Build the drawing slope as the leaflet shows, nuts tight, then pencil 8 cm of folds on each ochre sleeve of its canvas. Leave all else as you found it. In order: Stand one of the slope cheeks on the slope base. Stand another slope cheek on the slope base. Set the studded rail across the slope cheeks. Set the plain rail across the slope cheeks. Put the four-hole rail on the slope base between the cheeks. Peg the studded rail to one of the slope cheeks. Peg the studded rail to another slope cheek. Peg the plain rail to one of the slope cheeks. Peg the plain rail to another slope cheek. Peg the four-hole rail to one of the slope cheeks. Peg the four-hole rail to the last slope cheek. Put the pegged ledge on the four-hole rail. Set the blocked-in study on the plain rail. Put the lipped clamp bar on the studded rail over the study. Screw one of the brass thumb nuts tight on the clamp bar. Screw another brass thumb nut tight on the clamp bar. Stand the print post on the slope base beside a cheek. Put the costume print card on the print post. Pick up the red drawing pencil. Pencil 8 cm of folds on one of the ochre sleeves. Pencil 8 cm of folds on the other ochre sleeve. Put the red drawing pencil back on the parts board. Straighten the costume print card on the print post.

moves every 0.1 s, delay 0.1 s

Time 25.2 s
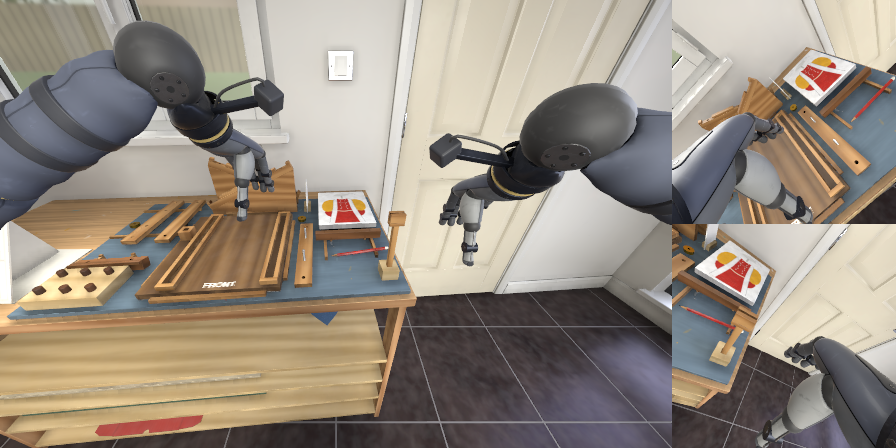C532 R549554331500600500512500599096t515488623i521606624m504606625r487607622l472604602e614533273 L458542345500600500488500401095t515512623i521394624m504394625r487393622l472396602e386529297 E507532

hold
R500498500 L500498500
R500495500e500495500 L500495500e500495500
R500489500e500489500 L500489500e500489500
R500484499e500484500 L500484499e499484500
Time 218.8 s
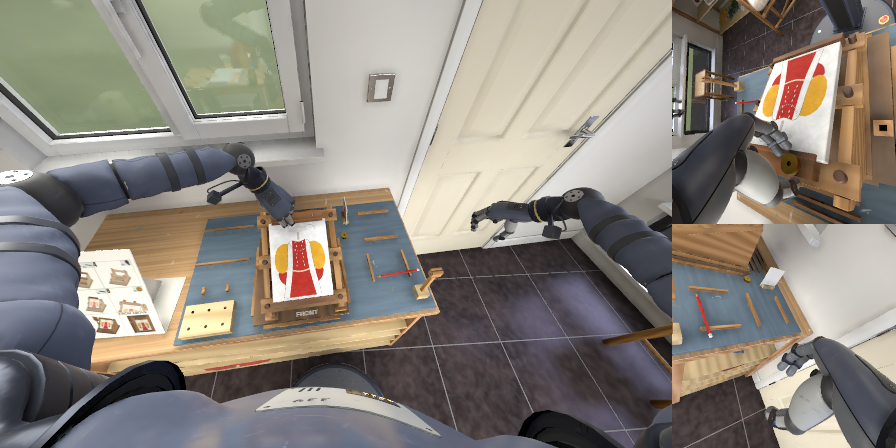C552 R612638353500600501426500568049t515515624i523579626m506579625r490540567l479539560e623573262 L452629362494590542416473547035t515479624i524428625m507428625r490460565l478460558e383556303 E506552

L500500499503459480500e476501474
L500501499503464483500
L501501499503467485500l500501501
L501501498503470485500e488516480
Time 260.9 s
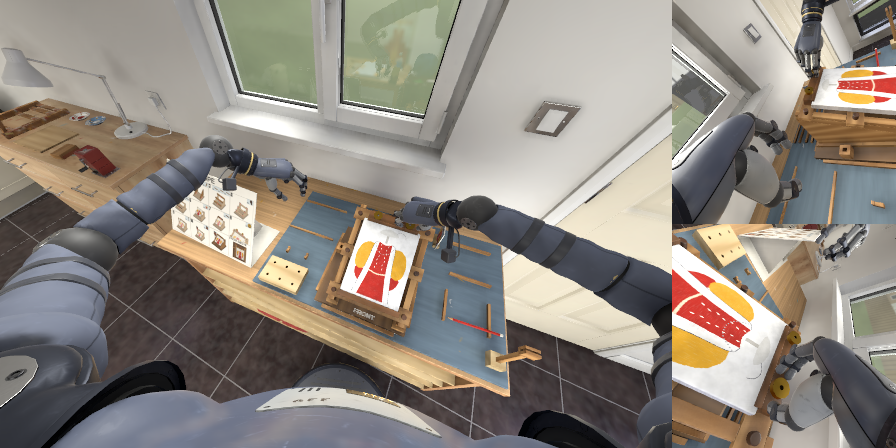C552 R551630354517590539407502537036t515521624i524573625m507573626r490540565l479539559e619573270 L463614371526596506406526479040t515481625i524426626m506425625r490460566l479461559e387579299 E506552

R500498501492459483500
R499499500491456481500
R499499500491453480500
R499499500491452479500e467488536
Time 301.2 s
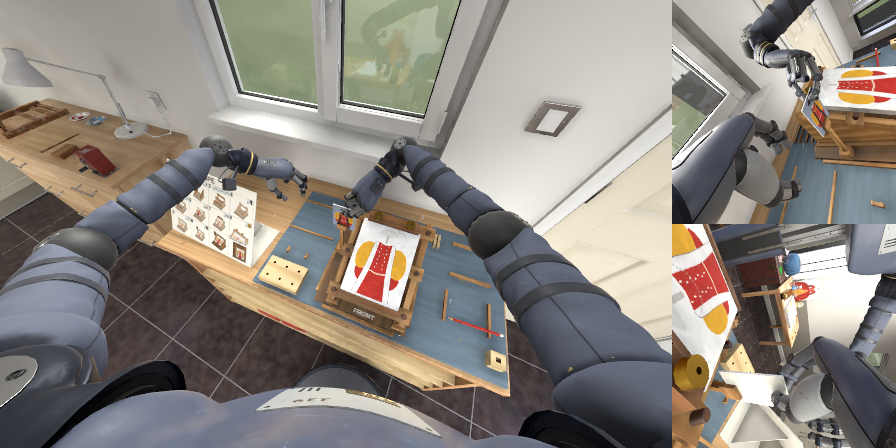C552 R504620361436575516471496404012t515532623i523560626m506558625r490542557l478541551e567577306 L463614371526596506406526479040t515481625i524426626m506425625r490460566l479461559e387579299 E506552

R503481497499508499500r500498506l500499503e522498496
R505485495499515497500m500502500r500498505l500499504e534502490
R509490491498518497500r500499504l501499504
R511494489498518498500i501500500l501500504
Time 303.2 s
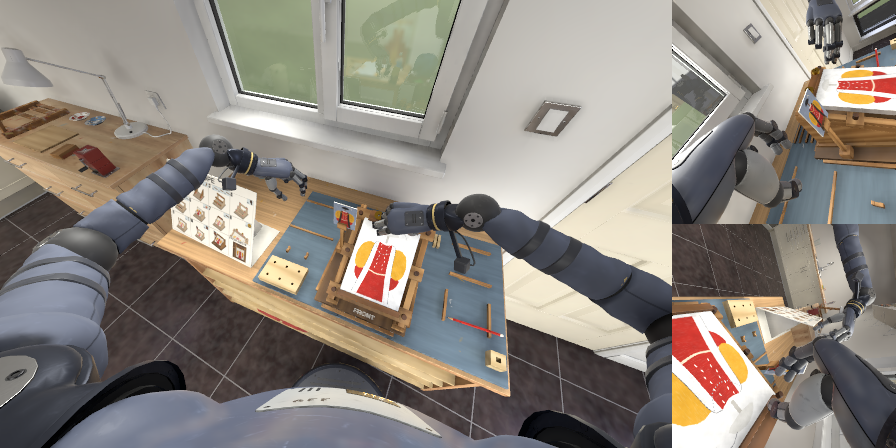C552 R533619340492586551401489503029t515524624i524569626m507569625r490540566l479539560e620579262 L463614371526596506406526479040t515481625i524426626m506425625r490460566l479461559e387579299 E506552

R519510486498518502500
R520511486499519503500
R520512485499519503500
R521513484499518503500
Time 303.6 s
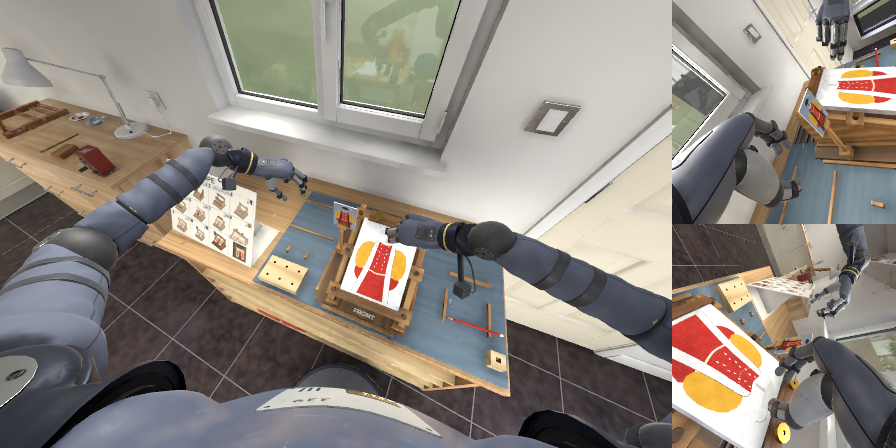C552 R542624333502587550406485531029t515524624i524569626m507569625r490540566l479539560e624580250 L463614371526596506406526479040t515481625i524426626m506425625r490460566l479461559e387579299 E506552

R522513484499518503500
R523514484499519504500
R524516483499519504500
R524517482499518504500
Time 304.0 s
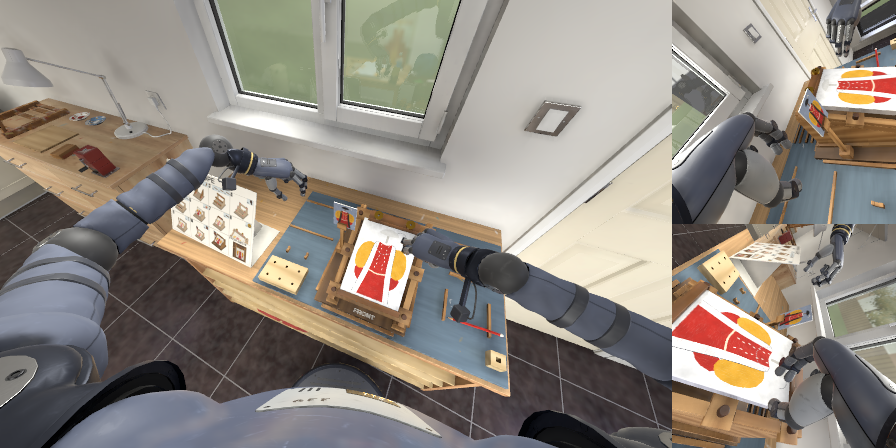C552 R552630326511588546419481556029t515524624i524569626m507569625r490540566l479539560e626581237 L463614371526596506406527479040t515481625i524426626m506425625r490460566l479461559e387579299 E506552

R525517482500518504500
R526518482500519504500
R526520482500519504500
R527521482500518504500
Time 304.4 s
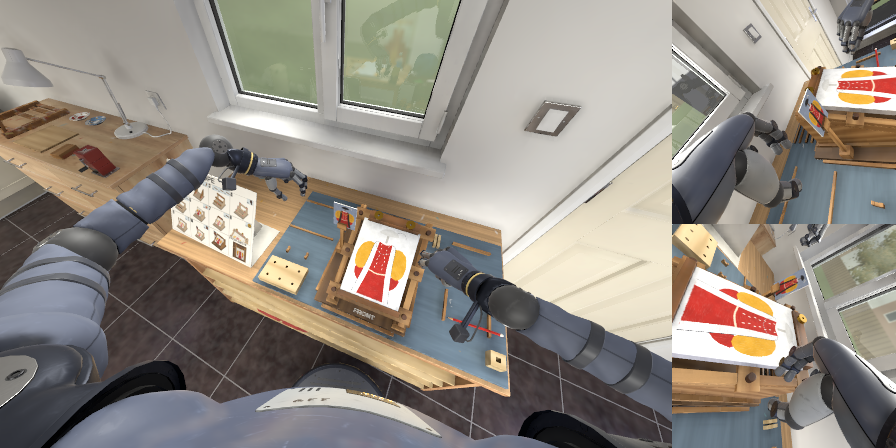C552 R562637319516589543436477573029t515524624i524569626m507569625r490540566l479539560e626580227 L463614371526596506406527479040t515481625i524426626m506425625r490460566l479461559e387579299 E506552

R528522482500518505500
R528522481500519505500
R527522481501519505500
R527523482501518505500
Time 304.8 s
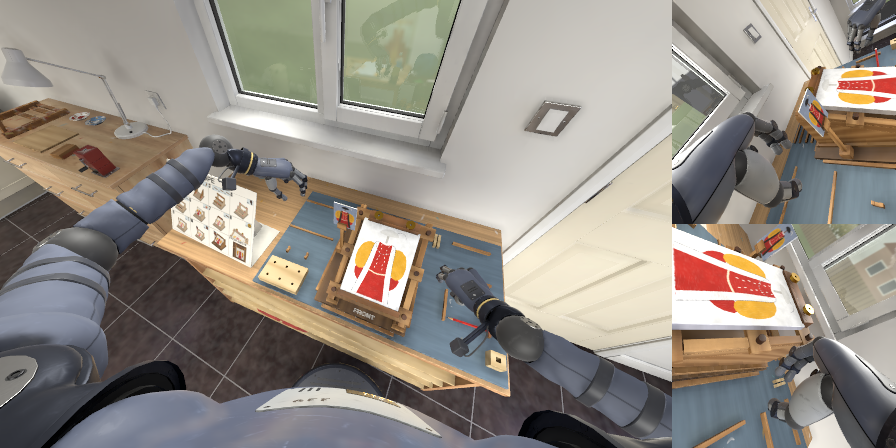C552 R576647310521591537464472589029t515524624i524569626m507569625r490540566l479539560e623583210 L463614371526596506406526479040t515481625i524426626m506425625r490460566l479461559e387579299 E506552

R528524483500518505500
R528524484500518505500e482513474
R527524484501518505500e480514475
R527524485501518504500
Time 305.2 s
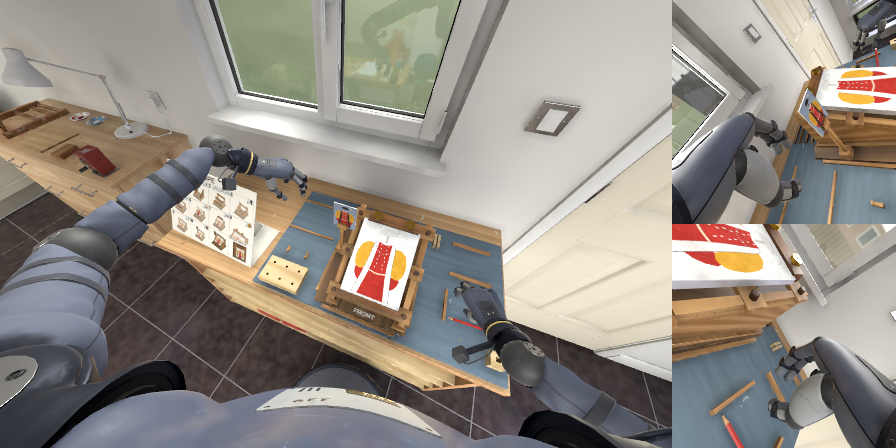C552 R587657303522592532489470595029t515524624i524569626m507569625r490540566l479539560e617587201 L463614371526596506406526479040t515481625i524426626m506425625r490460566l479461559e387579299 E506552

R526524486501518504500
R524523488501518505500
R522524490502518505500
R520522492502517504500
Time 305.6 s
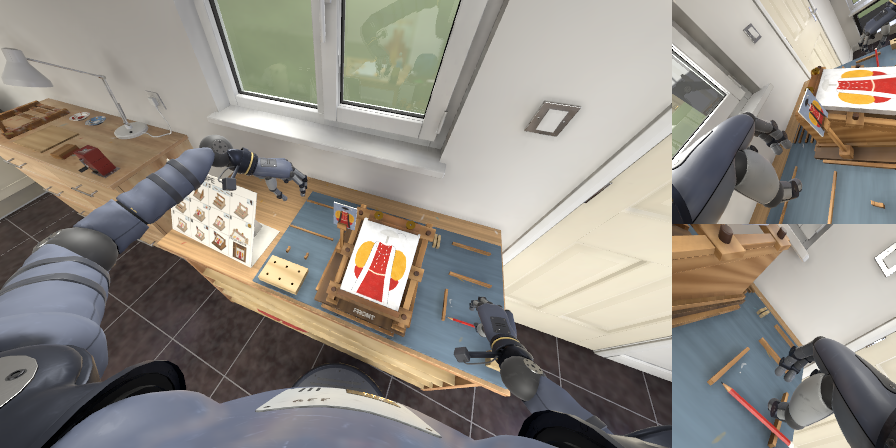C552 R600669296523593527521468592029t515524624i524569626m507569625r490540566l479539560e603597191 L463614371526596506406526479040t515481625i524426626m506425625r490460566l479461559e387579299 E506552

R511513495501510502500
R503504498500503500500e498502501
hold
hold
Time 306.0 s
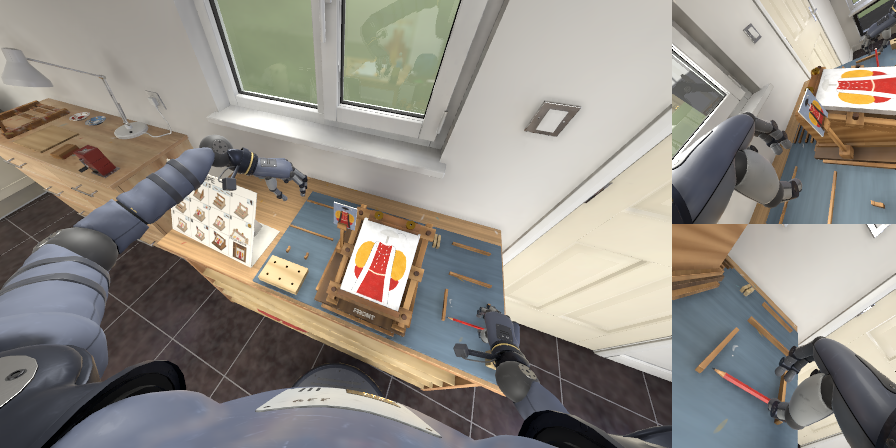C552 R604674294524594526533467589029t515524624i524569626m507569625r490540566l479539560e600600190 L463614371526596506406526479040t515481625i524426626m506425625r490460566l479461559e387579299 E506552

R500511501t500504500i500495500m500496500
R499521501t500505500i500494500m500495500
R499519501i500494500m500495500
R499512500t500504500i500495500m500495500
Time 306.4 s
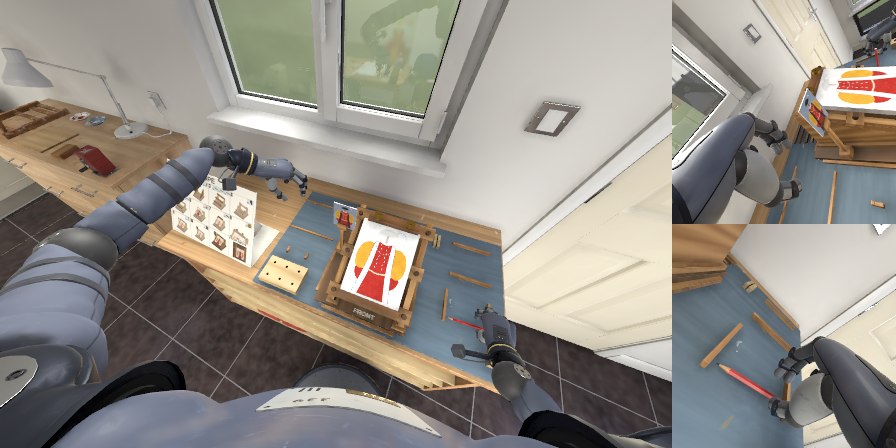C552 R604679294524594525533468589021t515528624i524564626m506565625r490540566l479539560e596604191 L463614371526596506406526479040t515481625i524426626m506425625r490460566l479461559e387579299 E506552

R500508500t500504500
R500506500t500502499i499497499m500499499
Rt501509497i499495498m500495498r500500498l500500498
Rt502514496i499493497m499493497r500500497
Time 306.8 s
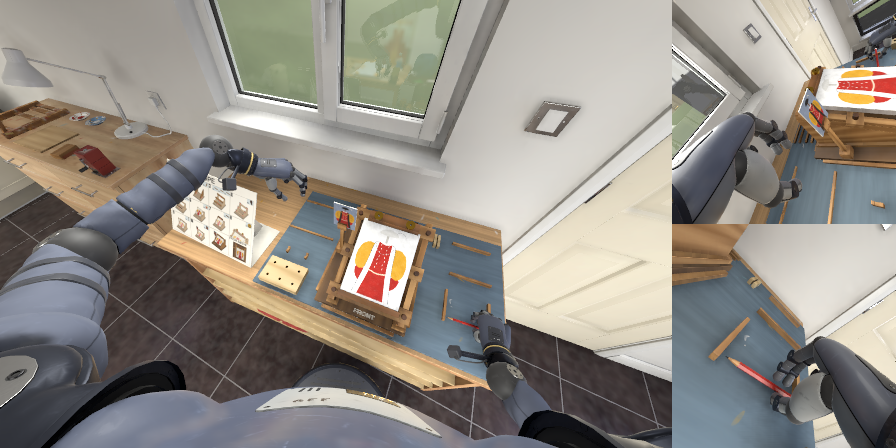C552 R604682295524594525533467589012t515533623i524560625m506561625r490540566l479539560e595605191 L463614371526596506406526479040t515481625i524426626m506425625r490460566l479461559e387579299 E506552

Rt502514496i499494498m499493498l501500497
Rt501507498i499494499r500500497
Rt500504499i499495499m500497499r500500497l501501497
Rt500502499i500496499m500498499
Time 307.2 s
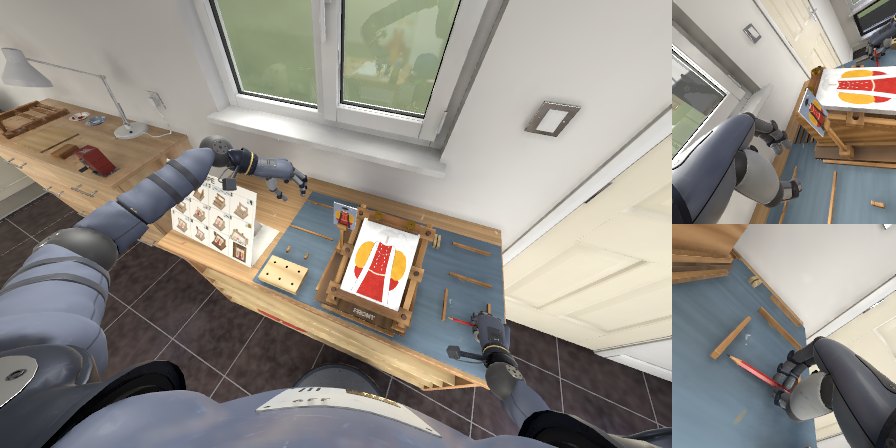C552 R604683295524594525533467589003t516539622i523557625m506557624r490540562l479539557e594605191 L463614371526596506406526479040t515481625i524426626m506425625r490460566l479461559e387579299 E506552

Rm500499500r500500497l500500498
Rt500505498i499495498m500498499l500500498
Rt500506498r500500497l500500498
Rt500507498i499495499m500497499l500501498
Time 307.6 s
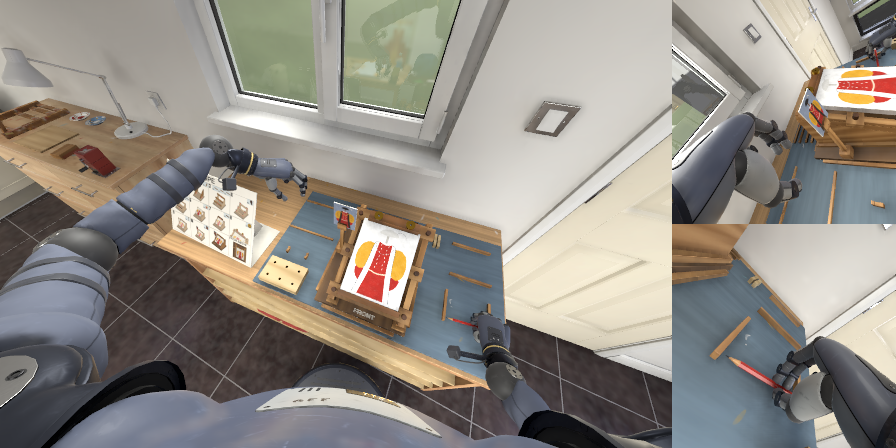C552 R604683295524594525533467589003t515538622i523556624m506557623r491540559l479540553e594605191 L463614371526596506406526479040t515481625i524426626m506425625r490460566l479461559e387579299 E506552

R500499499r499501498l500501498
R500496500
R501494500i499494498m500497499l500501499
R501496500t500499500i499497499m500500501r500502499
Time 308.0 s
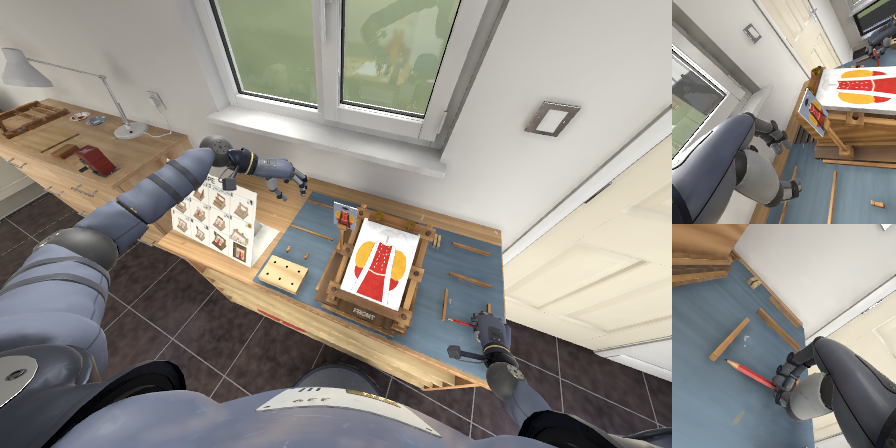C552 R604681295524594526533467589000t515542621i523554624m506555623r490541557l479541552e595605191 L463614371526596506406526479040t515481625i524426626m506425625r490460566l479461559e387579299 E506552

Rt500498501i500499500r500501501l500500501
Rt501499501m500500501
Rt500495503i501501501m500499501r500498509l501498508
Rt500498502i501498501m500497501
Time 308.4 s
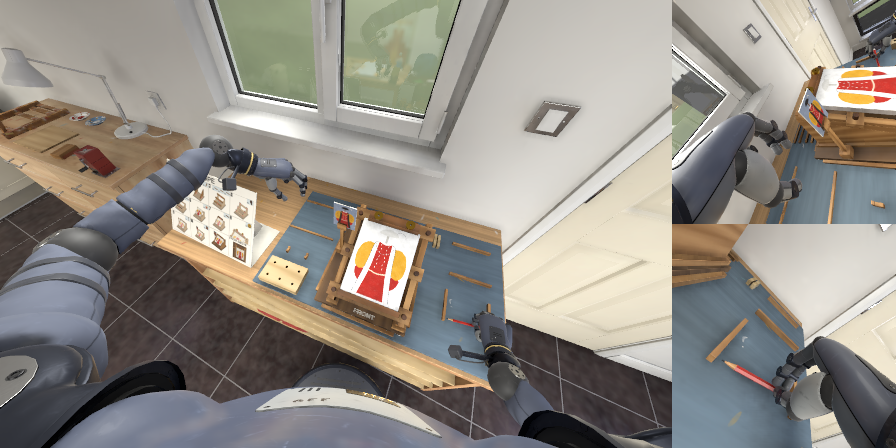C552 R604681294524594525533467589000t515541622i523552624m506555624r490542558l478541553e595604191 L463614371526596506406526479040t515481625i524426626m506425625r490460566l479461559e387579299 E506552

Rt500500502m500497501
R500499500t500503500m500496500
R500495500t500504500i499500500
R499489501499501500500t500502499i499499499m500499499
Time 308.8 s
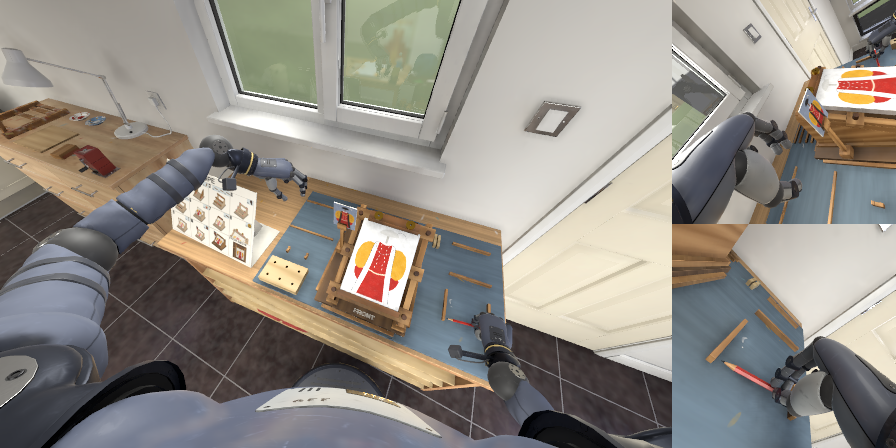C552 R604680294524594525533467589000t515540624i524551625m506551625r490540566l479539559e596604191 L463614371526596506406526479040t515481625i524426626m506425625r490460566l479461559e387579299 E506552

R495477508494501496500t501507498i499496499m500497499r500500499l500500499e522490513
R489466516488501493500t501509497i499494498m500496498r500500497l500500497e529491527
R487469517488500492500t501509497e520498528
R492485509t501510497i498495498m500496498r500500497
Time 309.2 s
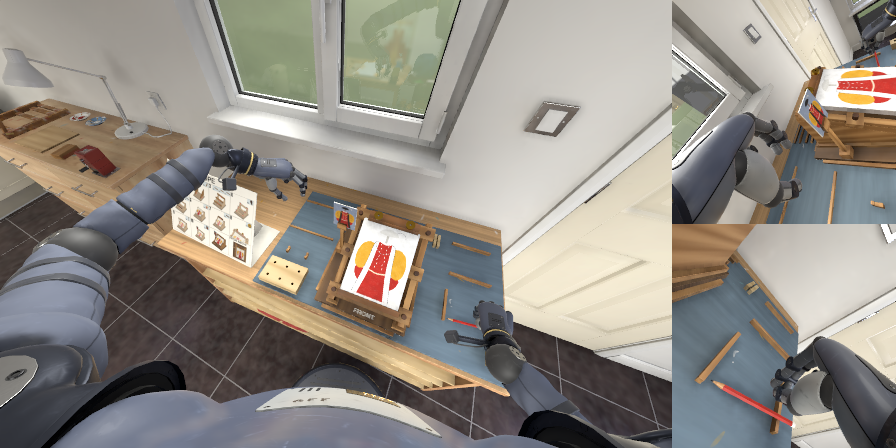C552 R600668299532594513531476592000t515542624i524550625m506550625r490540563l479539557e605601199 L463614371526596506406526479040t515481625i524426626m506425625r490460566l479461559e386579299 E506552

R498497502498500499500t501511496i498494498m500495498r500500497l501501498
Rl501501498
Rt501506498i499496499m499497499r500500497l501501498
Rt500502499i500498499m499499499r500501497l500500498
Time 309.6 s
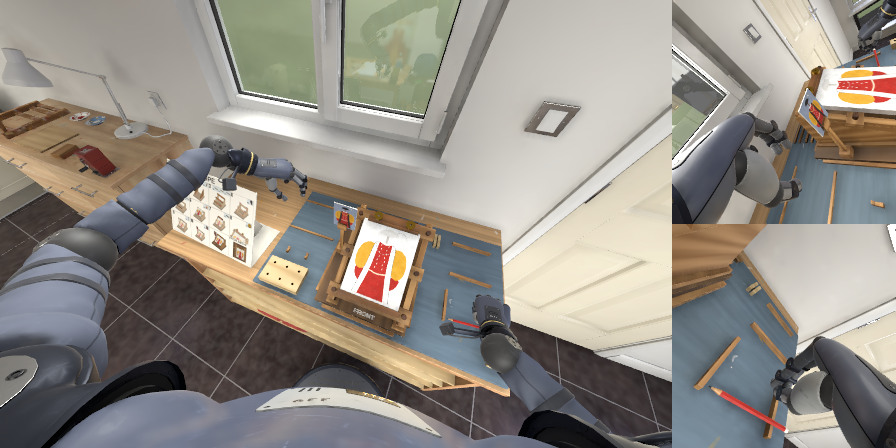C552 R600667300533594511531478592000t515543624i524550626m507550625r490540560l479540555e605601200 L463614371526596507406526479040t515481625i524426626m506425625r490460566l479461559e387579299 E506552

Rr500501498
R504504497502499502500t500501499i500500499m500500499r500501500
R510509491505497504500t500497500i500506500m500505500r500500502l500500502
R514511487507496505500t500493501i501511501m500510501r500499506l500499506
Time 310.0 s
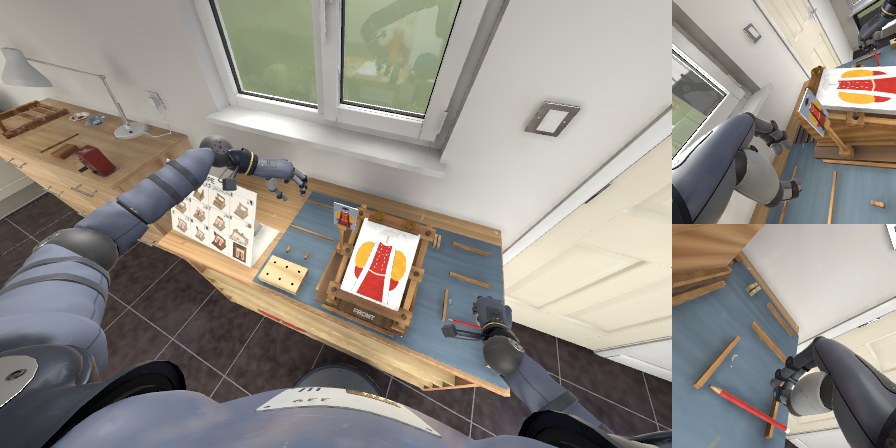C552 R601668299531594514531476592000t515541624i524550625m506550625r490541559l479540553e605601199 L463614371526596506406526479040t515481625i524426626m506425625r490460566l479461559e387579299 E506552

R515512487508496505500t500492501m500510501
R512513489506497505500i500506500r500500504
R509514492504498504500t500497500r500500502
R505514496503499502500
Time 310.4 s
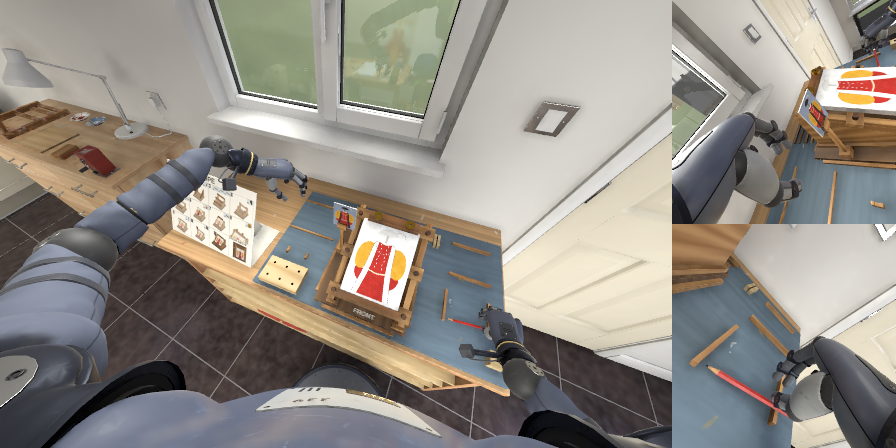C552 R607675294522594525527469591012t515533624i524560625m506561625r490540565l479539559e603597191 L463614371526596506406526479040t515481625i524426626m506425625r490460566l479461559e387579299 E506552

R502514498r500500501
R500513500
R500511500
R500509500e497505502
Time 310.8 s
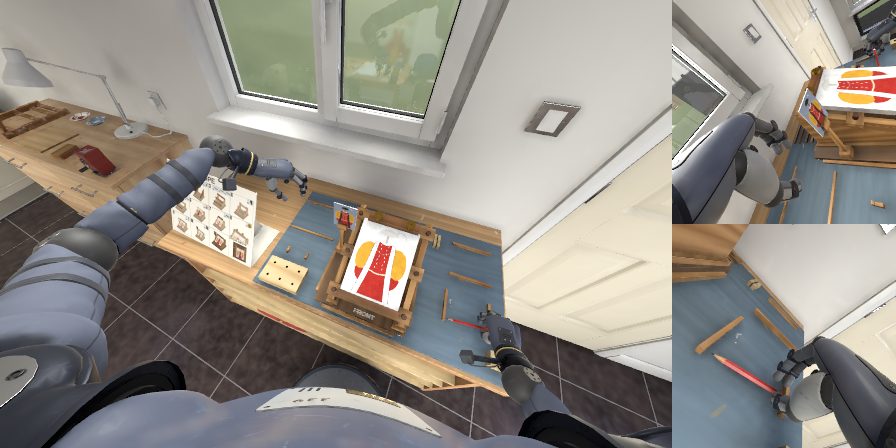C552 R607681294522594526527468591013t515533624i524561625m506561625r490540566l479539559e598601190 L463614371526596506406526479040t515481625i524426626m506425625r490460566l479461559e387579299 E506552

R500507500
R500504500
hold
hold
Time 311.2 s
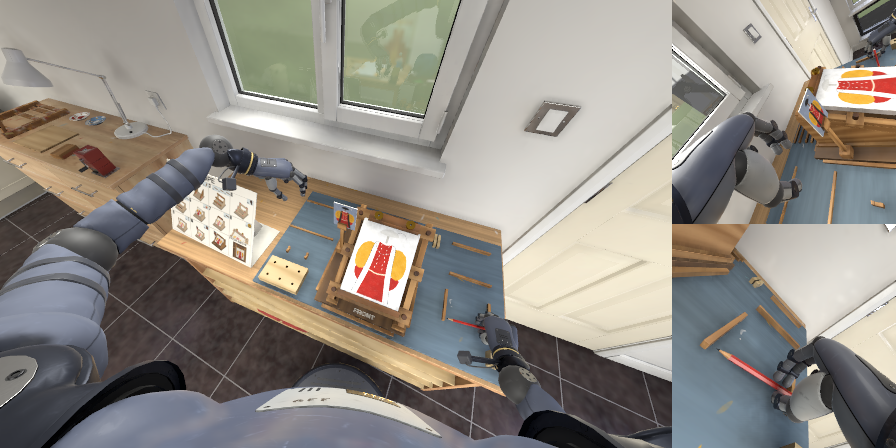C552 R607682294522594526527468591011t515534624i524561625m506561625r490540566l479539559e598602191 L463614371526596506406526479040t515481625i524426626m506425625r490460566l479461559e387579299 E506552

hold
Rt501498501
Rt501497501
Rt501503501i500495500m500495500
Rt500504500
Rt500505500i500495500m500495500
Rt500505500i500495500m500494500
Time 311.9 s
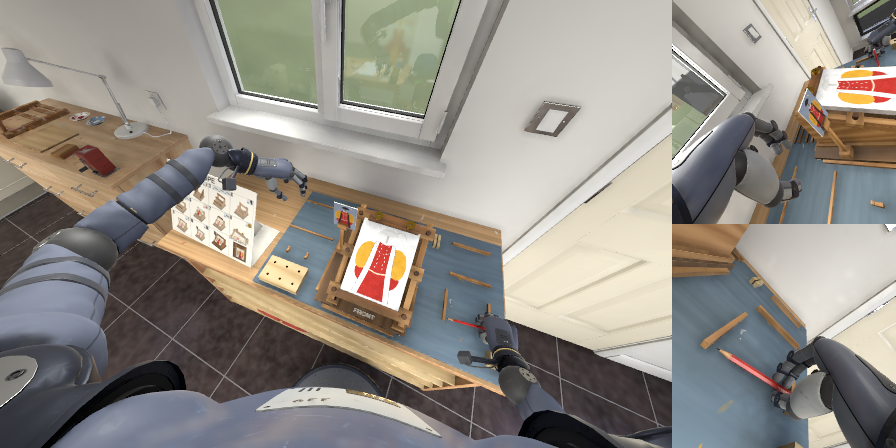C552 R607682293522594526527468591005t515537625i524557626m506557626r490540566l479539559e598602191 L463614371526596506406526479040t515481625i524426626m506425625r490460566l479461559e387579299 E506552

Rt501504499i499498499m500498499
Rt501508497i498496498m500496497r500500498l500500498
Rt502514494i498495497m500495496r500500497l501500497
Rt502513495m500494497
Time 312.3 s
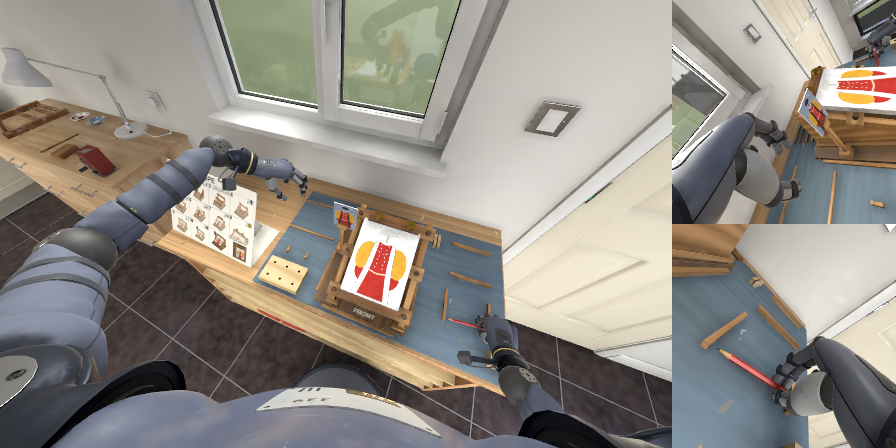C552 R607682293522594526527468591003t515538624i524556625m506556625r490540565l479539558e598602191 L463614371526596506406526479040t515481625i524426626m506425625r490460566l479461559e387579299 E506552

Ri499493498m500493497r500500497l501501497
Rm499493497r500500497
Rl500500498
R500499501r500500497l500500498
